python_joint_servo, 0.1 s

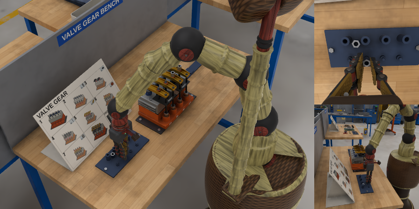R joints -37 16 39 93 0 32 27, 456 317 45, 0 1 -100, 17 -99 0, 16. Torso joints 190. Base. Camera -424 941 1451, 50 -47 -72, -70 -71 -2
arm.servo_j([-0.637, 0.277, 0.672, 1.627, 0.006, 0.554, 0.465])
arm.gripper.move(0.016)
torso.move(0.190)
base.move(0.000, 0.000, 0.000)

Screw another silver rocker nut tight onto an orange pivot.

arm.servo_j([-0.619, 0.226, 0.661, 1.661, 0.006, 0.585, 0.412])
arm.gripper.move(0.009)
